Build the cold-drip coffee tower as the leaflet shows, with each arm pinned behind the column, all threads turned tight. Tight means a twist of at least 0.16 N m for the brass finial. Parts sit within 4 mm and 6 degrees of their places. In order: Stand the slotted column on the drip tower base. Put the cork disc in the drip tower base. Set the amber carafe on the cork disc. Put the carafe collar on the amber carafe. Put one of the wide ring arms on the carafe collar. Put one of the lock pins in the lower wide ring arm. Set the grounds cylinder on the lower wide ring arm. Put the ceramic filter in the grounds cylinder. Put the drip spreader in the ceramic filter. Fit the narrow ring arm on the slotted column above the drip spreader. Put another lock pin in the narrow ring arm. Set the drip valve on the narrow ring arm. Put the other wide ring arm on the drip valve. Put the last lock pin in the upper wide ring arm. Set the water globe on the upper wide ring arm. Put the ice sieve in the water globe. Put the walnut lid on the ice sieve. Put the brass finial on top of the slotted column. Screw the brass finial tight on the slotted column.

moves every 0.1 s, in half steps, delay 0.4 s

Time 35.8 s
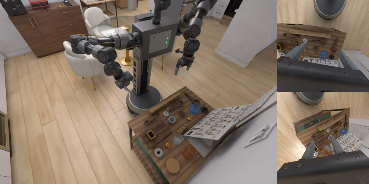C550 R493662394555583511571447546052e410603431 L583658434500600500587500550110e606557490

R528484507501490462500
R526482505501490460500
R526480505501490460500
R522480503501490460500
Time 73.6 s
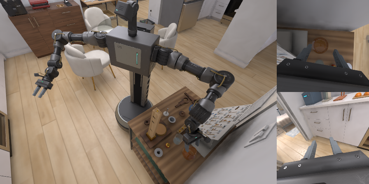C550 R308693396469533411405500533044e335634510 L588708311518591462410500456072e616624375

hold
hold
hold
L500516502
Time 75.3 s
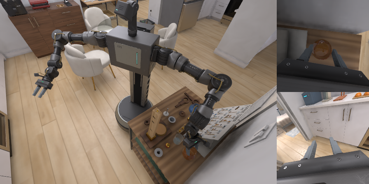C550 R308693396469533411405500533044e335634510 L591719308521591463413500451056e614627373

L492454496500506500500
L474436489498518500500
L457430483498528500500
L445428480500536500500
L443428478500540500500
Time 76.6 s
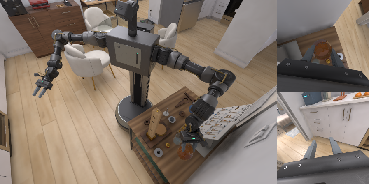C550 R308693396469533411405500533044e335634510 L574694304502590457400500496052e615621375

L477498539500540502500
L477498539500542502500
L477498541500542500500
L479498541500542500500
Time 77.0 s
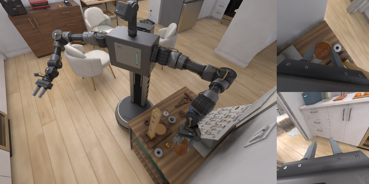C550 R308693396469533411405500533044e335634510 L568692310490591459403500525052e619621379

L477498541500540500500
L479498541500540500500
L477498543500542500500
L479498541500542500500
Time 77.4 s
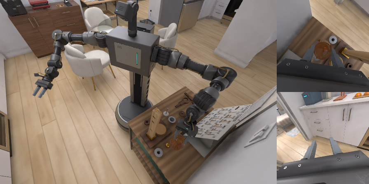C550 R308693396469533411405500533044e335634510 L563692318478590463414500552052e623623384

L479498541500542500500
L479498543500542500500
L479498543500542500500
L479498543500540500500
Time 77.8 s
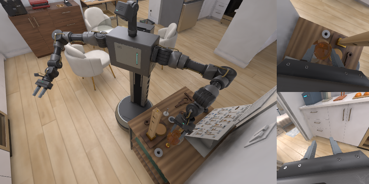C550 R308693396469533411405500533044e335634510 L559691326469590471433500574052e625625387

L477502545500540500500
L475512549500540500500
L468536555500532500500
L464558557502524500500
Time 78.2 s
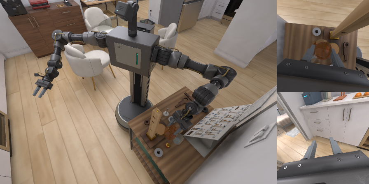C550 R308693396469533411405500533044e335634510 L555691334462590481457501590052e626626388

L467566549502514500500
L477558535500508500500
L489548518
L496538508
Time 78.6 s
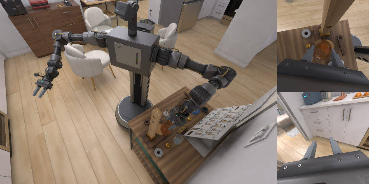C550 R308693396469533411405500533044e335634510 L550693342458590491480501598052e626626388

L500522502
hold
hold
hold
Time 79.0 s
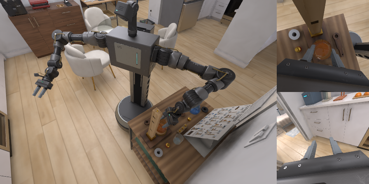C550 R308693396469533411405500533044e335634510 L544705351458591495490500599052e624628385

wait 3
L500500500e500494498
L500504500e498494496
L500508500502502500500
L500510502
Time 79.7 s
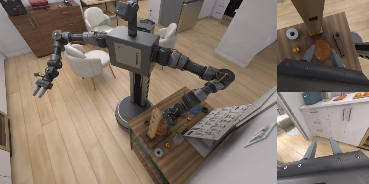C550 R308693396469533411405500533044e335634510 L544710352458591495489501599052e624628385

L500506502
L500506502
L502506502
hold
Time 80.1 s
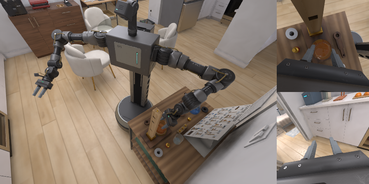C550 R308693396469533411405500533044e335634510 L544711352458591496490500599052e623627384

hold
L500500500
hold
hold
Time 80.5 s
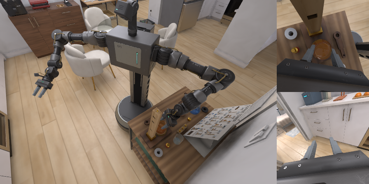C550 R308693396469533411405500533044e335634510 L544712352458591496490500600052e623628384

hold
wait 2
L500500500500500498512
L500498500
hold
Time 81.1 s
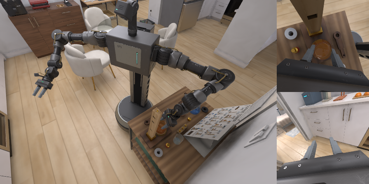C550 R308693396469533411405500533044e335634510 L544712352458591496490500600052e623628384

hold
hold
hold
hold
L510478500
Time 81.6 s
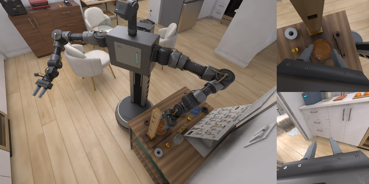C550 R308693396469533411405500533044e335634510 L544711352459591496490500600064e623627384

L520454499500498500500
L524428493500492500500
L520412485502486498500
L515402466502480496500
L510402446502474496500
L506424418502470496500
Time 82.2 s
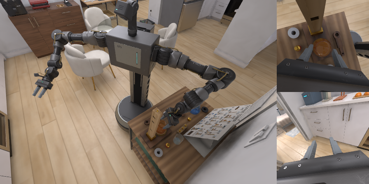C550 R308693396469533411405500533044e335634510 L546705352459591496489500599064e625627386

L503450394502466498500
L500474382500466500500
L500486380500466500500e454470449
L503488392500468498500
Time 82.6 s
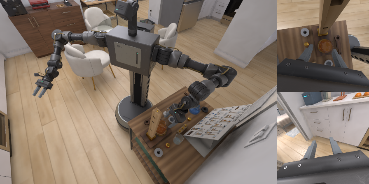C550 R308693396469533411405500533044e335634510 L549686343461592490474499597064e626624388

L507484410500472496500
L510486436500478496500
L511488458500484496500
L509494478500490498500
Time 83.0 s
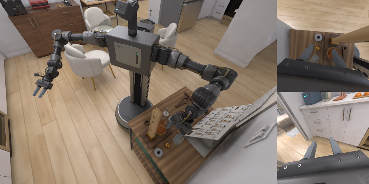C550 R308693396469533411406500533044e335634510 L550681321465592483453498588064e618619378

L504498492500496498500
L502500500
hold
hold
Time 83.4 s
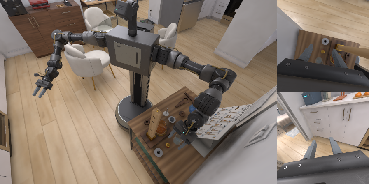C550 R308693396469533411405500533044e335634510 L552678309469593479441499580064e611615371

B500500502
B500500509
B500500519
R502498498 L502500500 B500500530
B500500540
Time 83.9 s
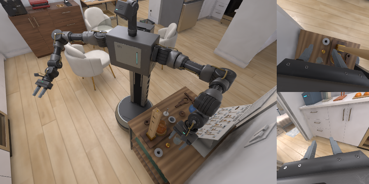C550 R308693396469533411405500533044e335634510 L552678308470593479440499580064e610615371

R504498496 L504500500 B500500549
B500500557
R502500498 L502500502 B500500564
L502500502 B500500571
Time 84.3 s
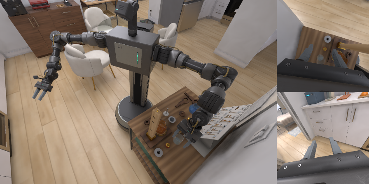C550 R312693387473533409404500528044e334634502 L560678311471593477436499577064e616614376

B500500576
B500500579
R502500500 B500500582
B500500584
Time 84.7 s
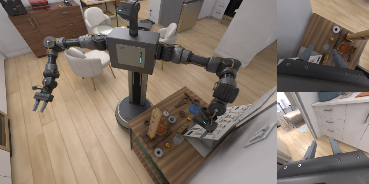C550 R330693359488533406401500513044e333634476 L587678324475593473425499566064e631615397

L500500502 B500500584
B500500582
B500500580
B500500578
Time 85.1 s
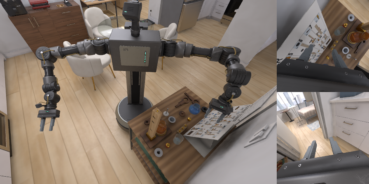C550 R358693329507533406400500493044e338634439 L617678346481593469413499550064e647615431

B500500573
B500500566
L500498498 B501500559
R496500500 B501500551
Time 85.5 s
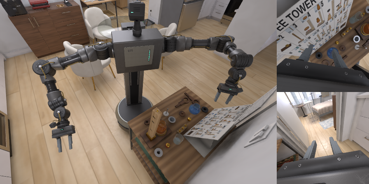C550 R399693301529533410405500469044e353634403 L646678379489593465404499528064e655615469

R496500500 L498500498 B500500541
L498500498 B500500532
B500500522
R496500500 L498498498 B500500512
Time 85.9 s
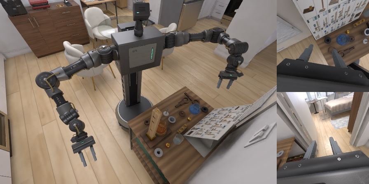C550 R443693284549533419414500448044e372634377 L666678416497593463400499505064e655615501

R496500500 L498500496
R496500500
hold
hold
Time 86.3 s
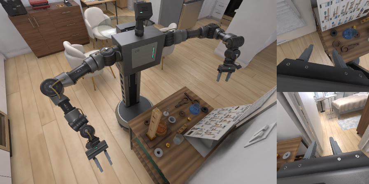C550 R462693280556533424420500440044e383634365 L671678433501593463400499495064e652615516

hold
L492518488500498500514
L483538474500496500500
L475560459502494500500
